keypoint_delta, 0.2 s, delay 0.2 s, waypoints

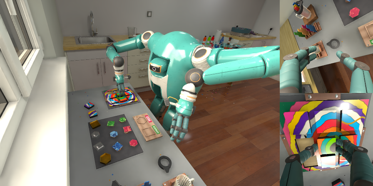R -113 570 871, 3 99 -9, 39 -10 -92, 44, tips 0 -30 145, 12 31 147, -12 32 147. L 162 433 381, -25 89 -39, 6 42 90, 52, tips 0 35 145, 12 -34 146, -12 -34 146. Base. Camera 598, 3 54 84, 100 -6 0

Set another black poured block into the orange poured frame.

R498494498496500512504500493t500491500i500507499m500507499 L499499501500498495501502503t500501500i500500500m500500500 B499500500
